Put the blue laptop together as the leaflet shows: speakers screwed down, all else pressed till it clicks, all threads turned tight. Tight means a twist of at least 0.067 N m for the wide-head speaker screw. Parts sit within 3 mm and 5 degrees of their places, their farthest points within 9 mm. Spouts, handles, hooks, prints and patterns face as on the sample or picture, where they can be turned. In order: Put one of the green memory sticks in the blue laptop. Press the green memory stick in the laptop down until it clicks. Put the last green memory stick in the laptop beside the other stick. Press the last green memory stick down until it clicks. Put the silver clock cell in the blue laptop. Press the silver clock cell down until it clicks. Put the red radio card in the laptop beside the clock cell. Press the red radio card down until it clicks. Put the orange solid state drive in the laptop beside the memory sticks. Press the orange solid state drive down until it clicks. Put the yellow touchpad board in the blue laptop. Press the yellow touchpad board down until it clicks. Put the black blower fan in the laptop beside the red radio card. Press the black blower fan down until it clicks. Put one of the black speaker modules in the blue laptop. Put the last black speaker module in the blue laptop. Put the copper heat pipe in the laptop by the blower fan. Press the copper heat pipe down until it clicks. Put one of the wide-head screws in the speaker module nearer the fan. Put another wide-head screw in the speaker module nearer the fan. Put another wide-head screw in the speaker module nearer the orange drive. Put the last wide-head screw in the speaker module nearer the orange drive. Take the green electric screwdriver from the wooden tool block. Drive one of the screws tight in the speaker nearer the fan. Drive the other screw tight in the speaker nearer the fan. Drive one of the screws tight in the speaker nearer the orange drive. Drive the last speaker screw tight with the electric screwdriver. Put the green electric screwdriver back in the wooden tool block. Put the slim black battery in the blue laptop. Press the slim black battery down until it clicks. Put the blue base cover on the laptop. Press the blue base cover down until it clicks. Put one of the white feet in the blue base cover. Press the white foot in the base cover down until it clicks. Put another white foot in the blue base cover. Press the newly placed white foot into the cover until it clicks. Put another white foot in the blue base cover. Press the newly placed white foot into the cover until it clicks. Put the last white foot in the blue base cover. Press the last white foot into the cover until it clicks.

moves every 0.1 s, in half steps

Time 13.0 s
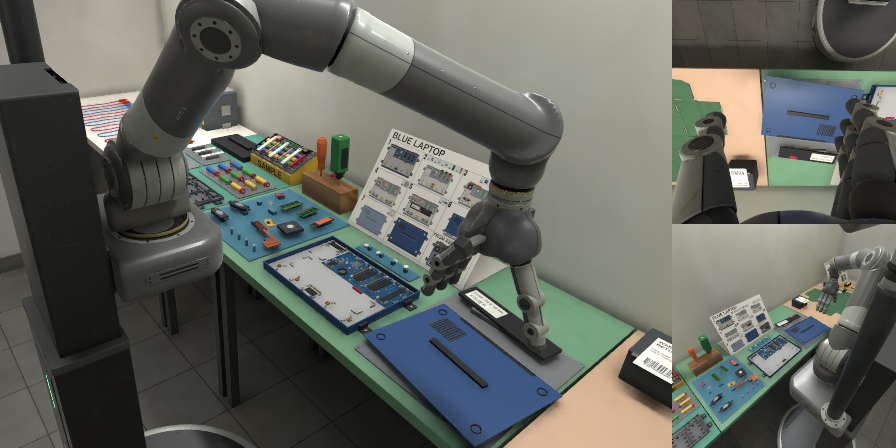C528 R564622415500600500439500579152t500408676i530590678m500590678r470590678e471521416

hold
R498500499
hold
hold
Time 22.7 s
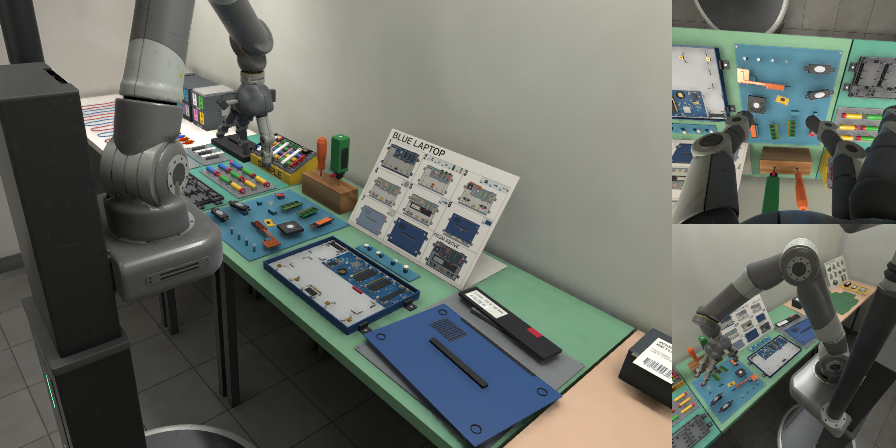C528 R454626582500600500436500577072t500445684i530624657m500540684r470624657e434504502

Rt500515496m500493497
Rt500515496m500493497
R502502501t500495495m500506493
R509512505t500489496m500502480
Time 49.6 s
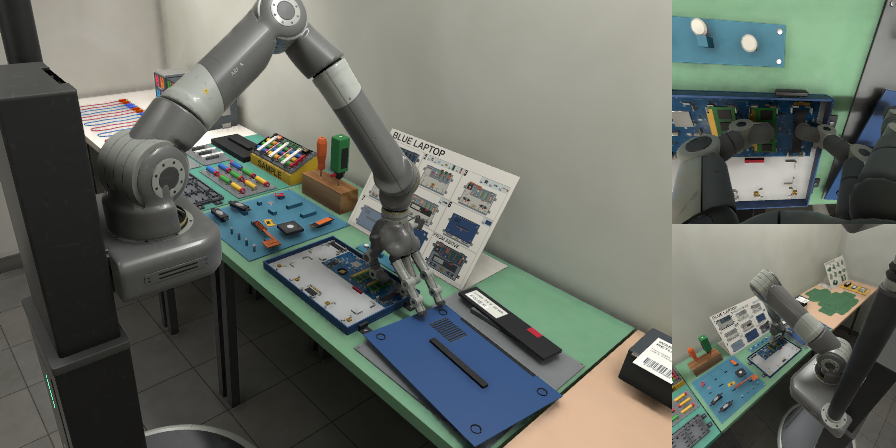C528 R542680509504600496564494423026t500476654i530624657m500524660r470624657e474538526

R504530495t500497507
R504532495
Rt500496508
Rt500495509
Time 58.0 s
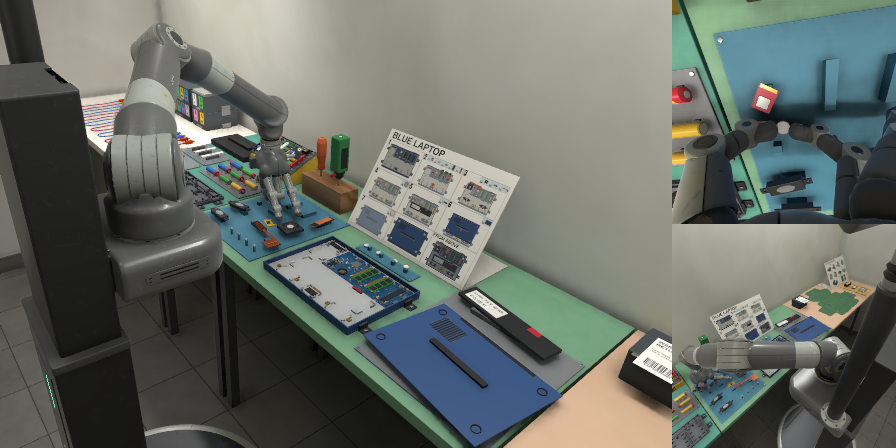C528 R460681620500600501550501413012t500480658i530626655m500516659r470626655e408560553

R535460439500498500500
R548462418499496502500
R554468405499494502500
R557478400
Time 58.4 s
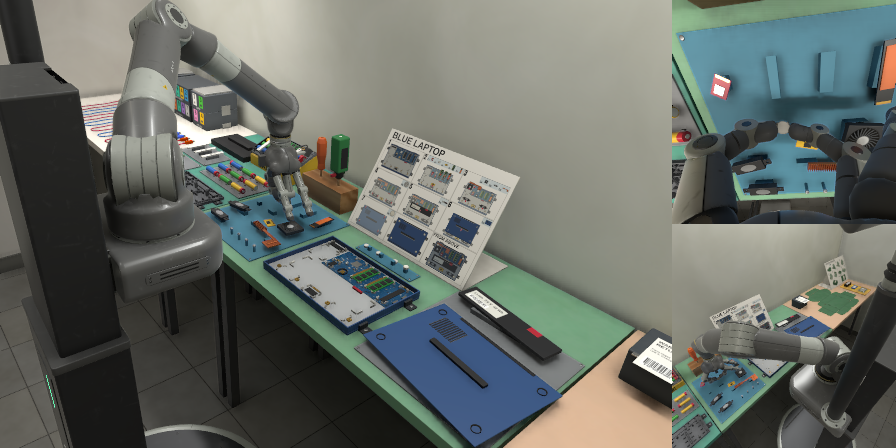C528 R470673603499600502552502415012t500480658i530626655m500516659r470626655e411547547

R559486399498496499500
R557492400498494499500
R556496399497494500500e538466481
R556500399497494500500e541472484
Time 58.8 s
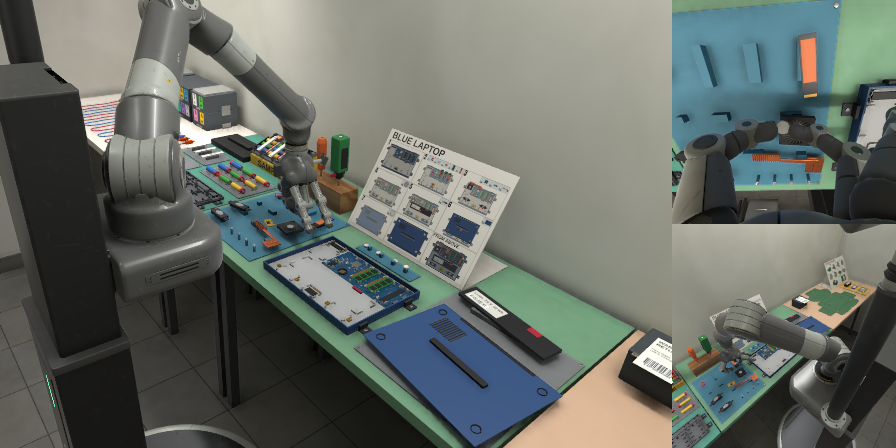C528 R483671581500600501556501417012t500480658i530626655m500516659r470626655e419536542

R559502399e548474481
R559500399498496499500e553474478
R557500400500494500500e556476477
R556502399500494500500
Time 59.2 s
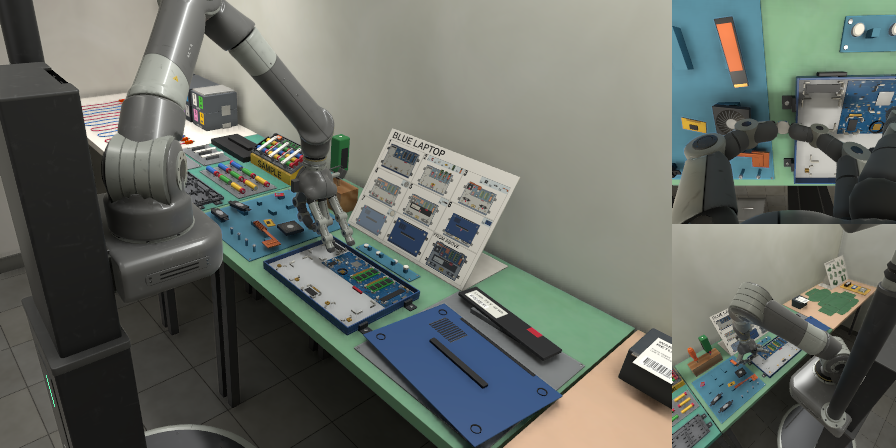C528 R495671558500600501559501419012t500480658i530626655m500516659r470626655e431530537

R556506399498496499500
R557508400498496499500
R557510400497494500500
R550512412
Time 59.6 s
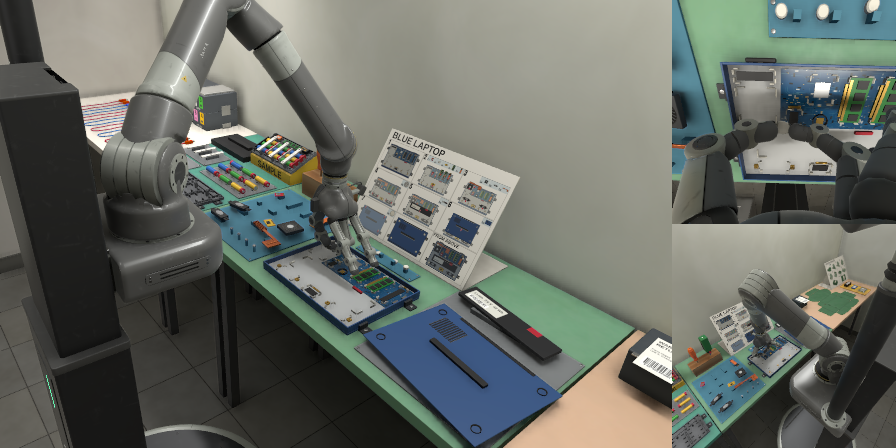C528 R508673536499600501562501422012t500480658i530626655m500516659r470626655e446527531

R540514429500498500500
R523518457
R510522480498498499500
R502516497
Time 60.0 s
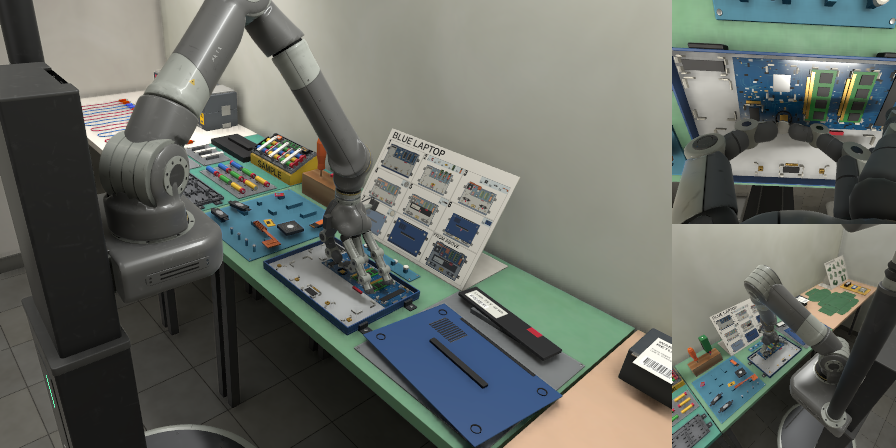C528 R514676525499600501563501423012t500480658i530626655m500516659r470626655e456528529

hold
hold
hold
R502506501
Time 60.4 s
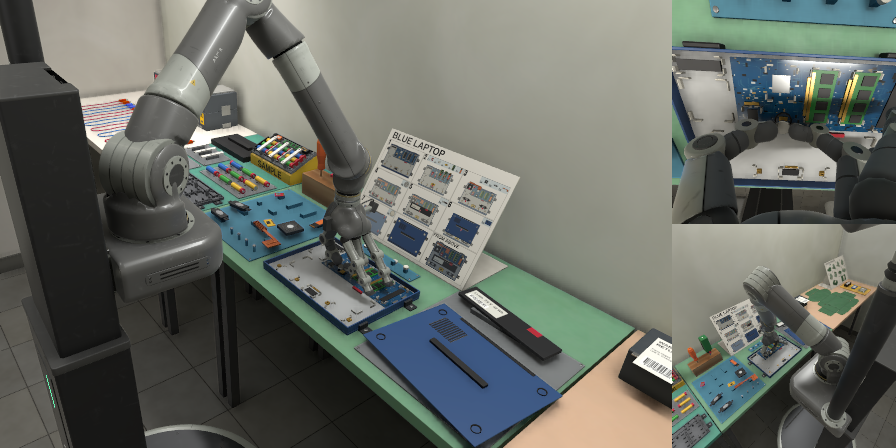C528 R514678525500600500564500423012t500480658i530626655m500516659r470626655e456529529

R502514501
R503514500
R500510500501500498500
hold
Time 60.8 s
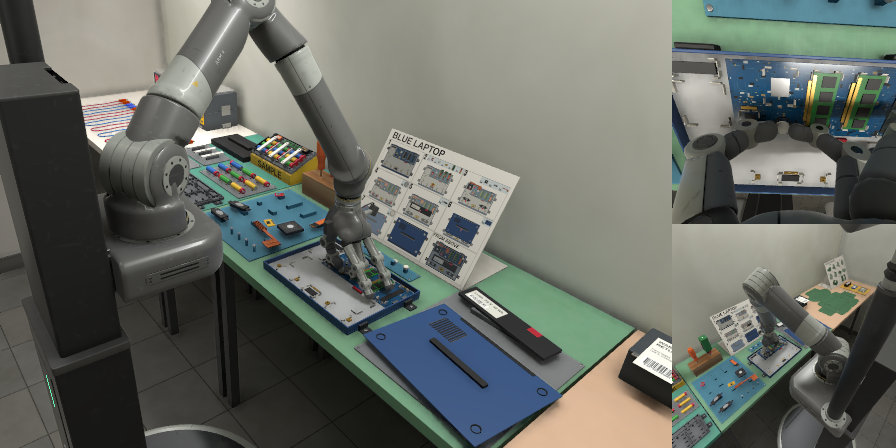C528 R514680526500600501564500423012t500480658i530626655m500516659r470626655e457530530

hold
R500502500
hold
hold
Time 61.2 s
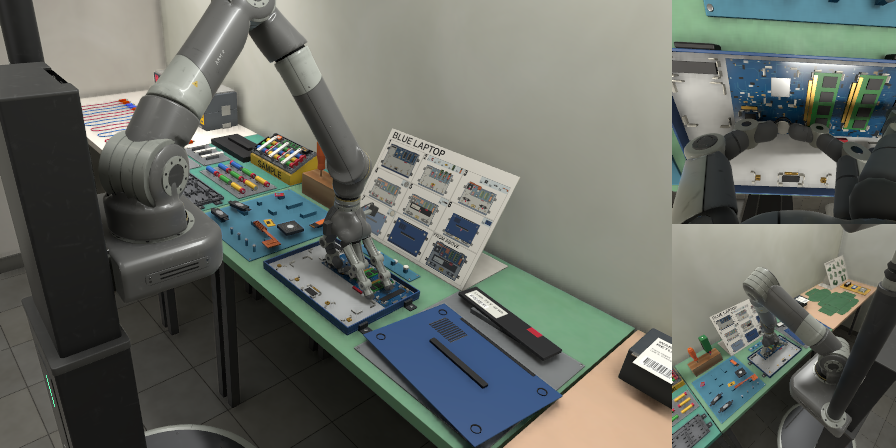C528 R514680526500600501564500423012t500480658i530626655m500516659r470626655e457530530

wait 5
Rt500503498m500494497
Rt500499500m500499500
Rt500498500m500502500
Rt500498500
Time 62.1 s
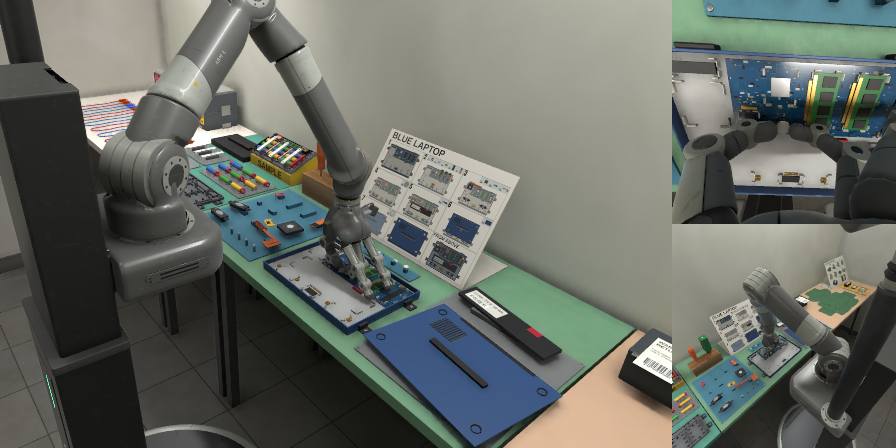C528 R514681526500600501564500423013t500480657i530626655m500516659r470626655e457530530

Rm500502500
hold
Rt500498501
hold
R498500499
R498496499t500498501
R500494500
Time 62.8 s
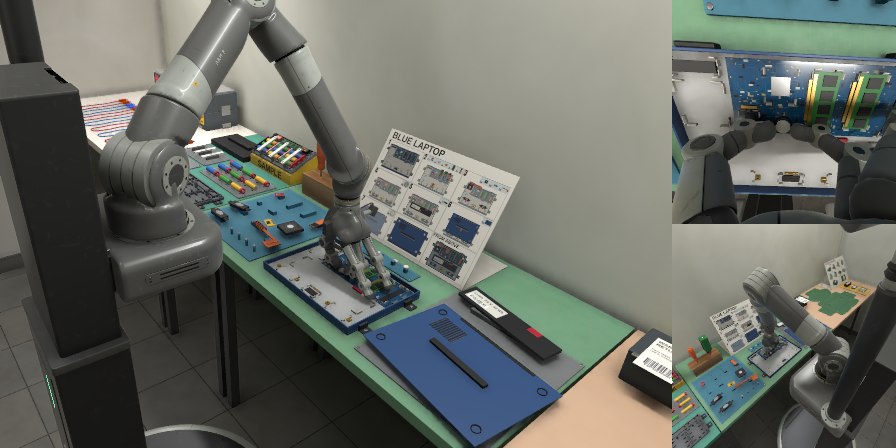C528 R514680525500600501564500423017t500478658i530626655m500518659r470626655e457530529

R500490500t500500501m500501500
R500490500t500501500i500499501r500499501
hold
Ri500499501
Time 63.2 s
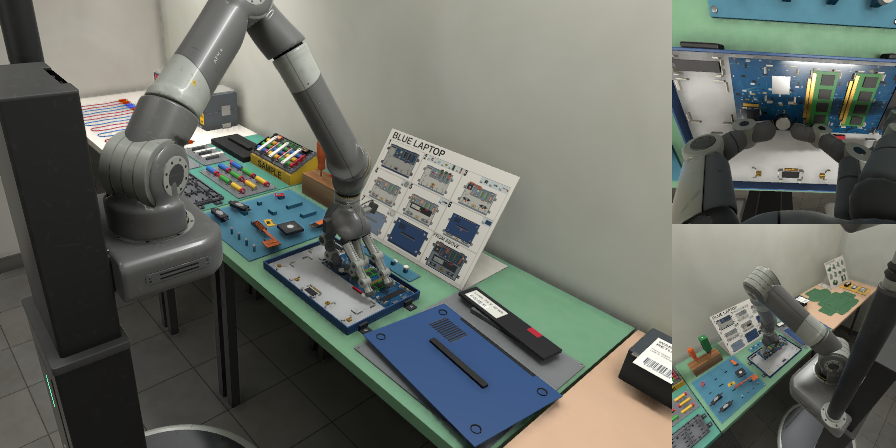C528 R514679525500600501564500423017t500478658i530626656m500518659r470625656e456529529

Ri500499501m500501501
hold
R502500497498506499500
R505500491496514499500
R505498486494522498500
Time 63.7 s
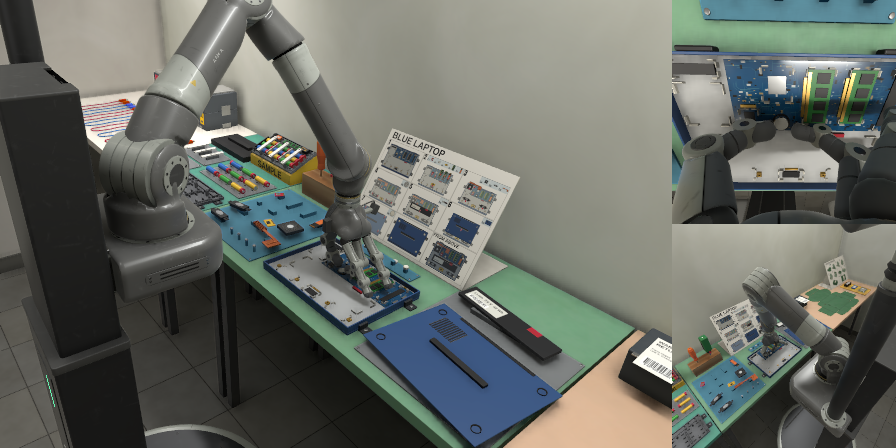C528 R514679525501600499560499420018t500478658i530625657m500519660r470625656e455530530

R508498483492530497500
R507502485494528495500
R506506489495520496500
R503508492497512498500
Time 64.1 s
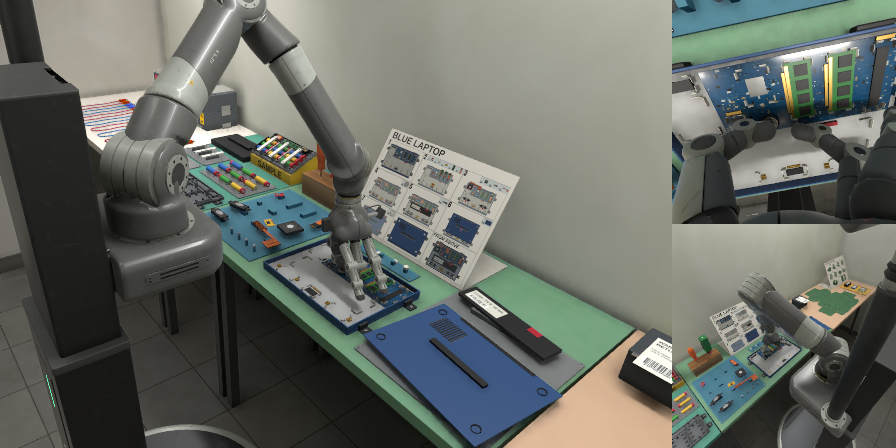C528 R516679521503600494543494410018t500478658i530625657m500519660r470625656e452533534

R501508498
R500508500
R501512498
R500516497t500500501
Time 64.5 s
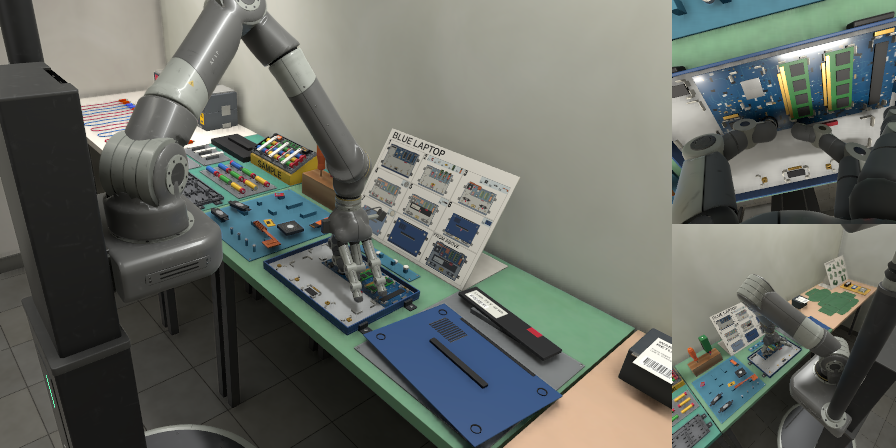C528 R516680521503600494541494409017t500479656i530625657m500519660r470625656e453534535

R500518497
R501520496t500499503
R501524496
R501528496t500499504
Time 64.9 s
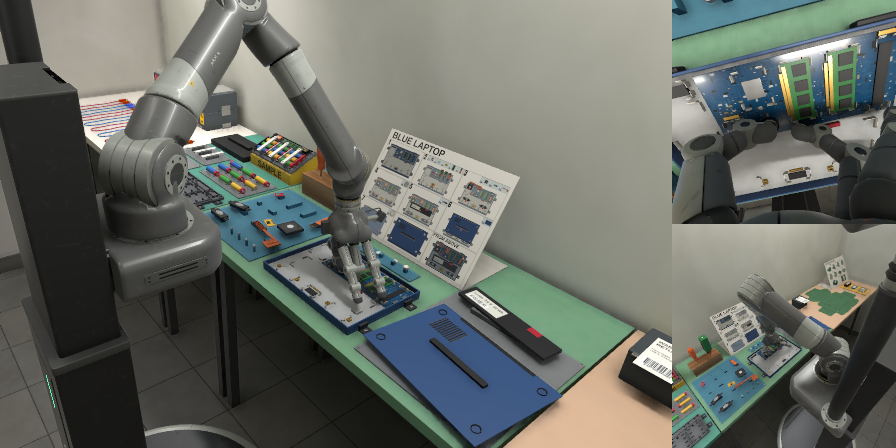C528 R516681522503600495541494409016t500480655i530625657m500519659r470625656e453534535

R502532494t500498506
R502534494e508528516
Rt500497507m500501503
Rt500497508
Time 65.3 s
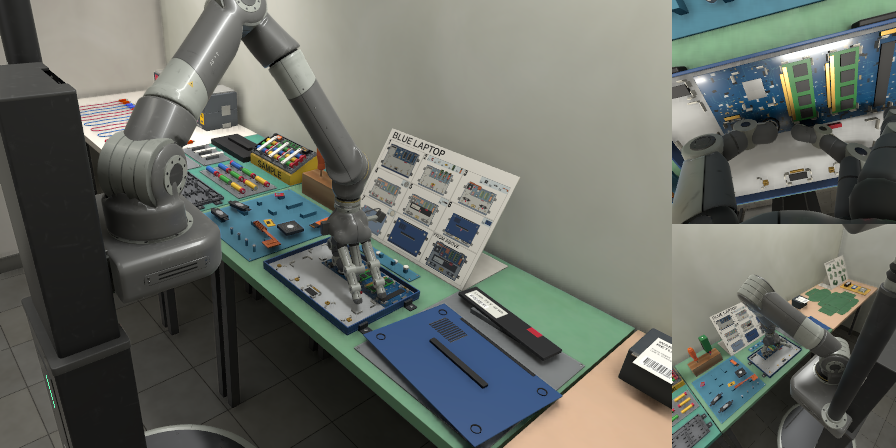C528 R516681522503600496541495409016t500480654i530625657m500519658r470625656e453535535

Rt500496509m500501504
Rt500496510
R503524492t500495510m500501505
R503510492t500494511
R503492492m500502504
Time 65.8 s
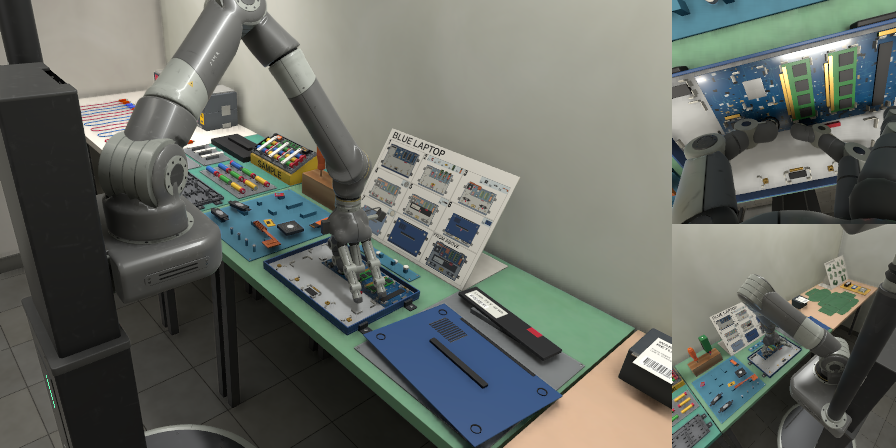C528 R516680522503600496541495409015t500480658i530625657m500518661r470625656e453534535

R502470494t500494508
R500460500m500500498
R498464499t500501496
R497480500t500503494
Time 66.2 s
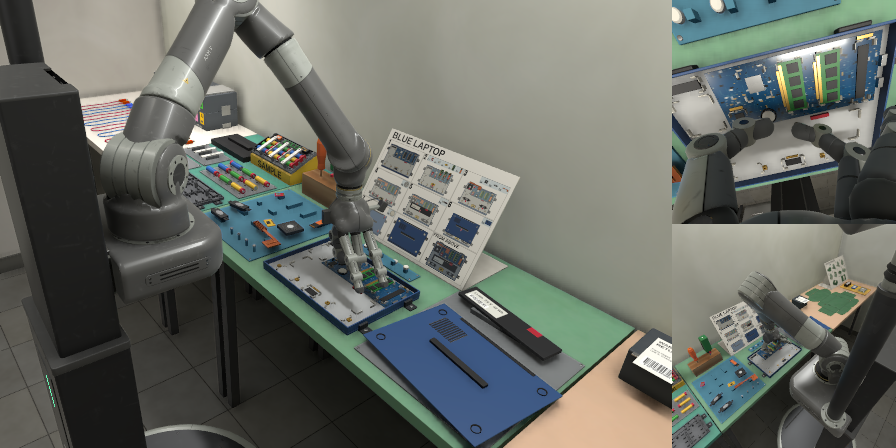C528 R516673521503600494541493409021t500475664i530625657m500519661r470625656e448530533

R500494500t500503494m500500499
hold
hold
hold
hold
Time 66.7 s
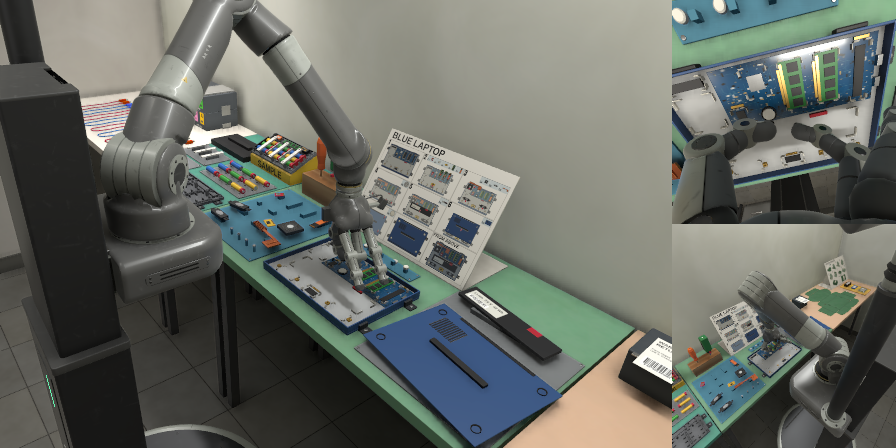C528 R516672521503600494541493409018t500478658i530625657m500519660r470625656e448530533

R494500518500502500500t500497500m500503500
R482498539500504500500
R467496568502506501500
R458496589502508501500
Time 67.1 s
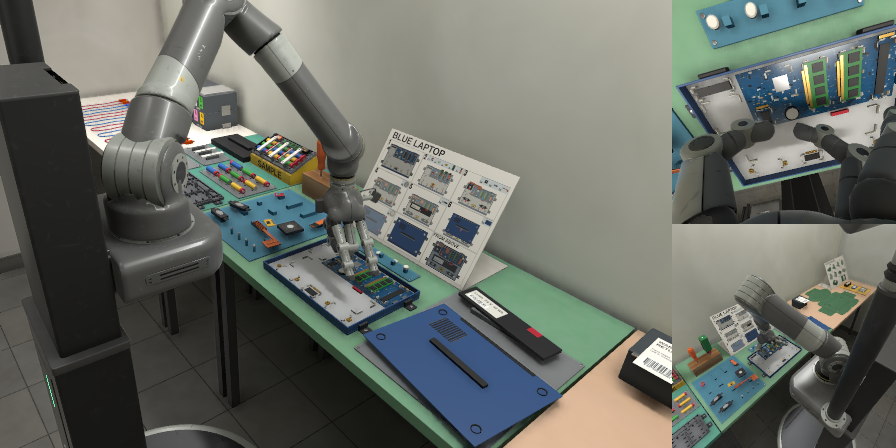C528 R511671532503600494538494408023t500476658i530625657m500522660r470625656e442531535

R454498601502508501500
R452498604503508500500
R451498606503510500500
R451498606503510500500
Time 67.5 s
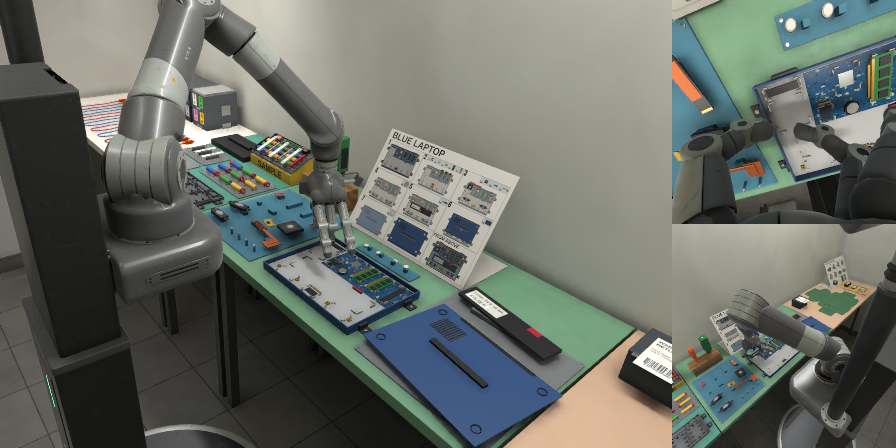C528 R500670555502600495531495405024t500475658i530625657m500522660r470625656e428535541

R452500604502508501500e446532524
R451500606503508502500
R451502606504510501500
R452502604504510501500
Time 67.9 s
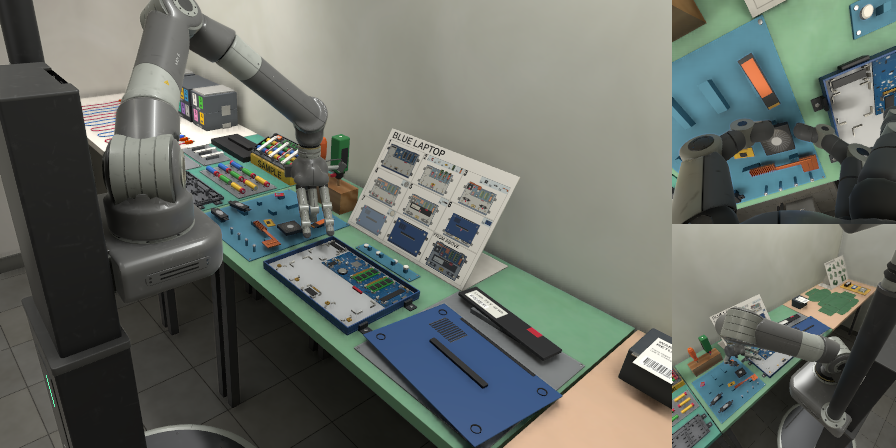C528 R489671579502600496524496403024t500475658i530625657m500522660r470625656e417542546

R452500604504508501500
R452500604504508501500
R452502604504510501500
R452502604502510501500
